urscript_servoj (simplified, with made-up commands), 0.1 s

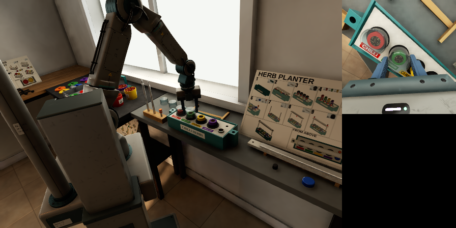R joints 59 28 -7 119 6 33 -54, 250 -393 105, 0 0 -100, -27 -96 0, 51. Torso joints 569. Base. Camera -617 -125 624, 85 -17 -50, -27 -95 -14
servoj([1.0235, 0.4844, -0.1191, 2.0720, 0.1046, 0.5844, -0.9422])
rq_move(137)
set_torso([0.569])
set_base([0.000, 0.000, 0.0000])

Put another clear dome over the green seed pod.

servoj([1.0243, 0.4987, -0.1161, 2.0761, 0.1076, 0.5661, -0.9434])
rq_move(160)
set_base([0.000, 0.000, -0.0001])
